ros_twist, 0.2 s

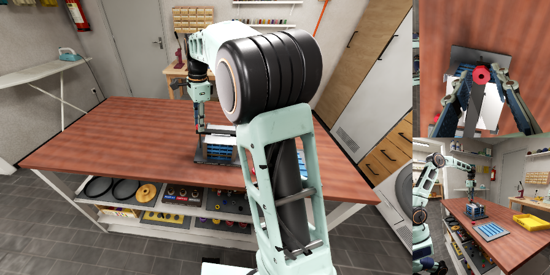R 519 228 156, 0 0 -100, 91 43 0, 38. Base. Head 6 40. Camera 5 144 519, 76 8 -64, 11 -99 0

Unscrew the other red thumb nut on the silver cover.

twist: {linear: {x: 0.002, y: -0.002, z: -0.001}, angular: {x: 0.01, y: 0.00, z: -2.13}}
gripper: {position: 0.038}
cmd_vel: {linear: {x: 0.000, y: 0.000}, angular: {z: 0.00}}
head: {pan: 0.00, tilt: 0.00}
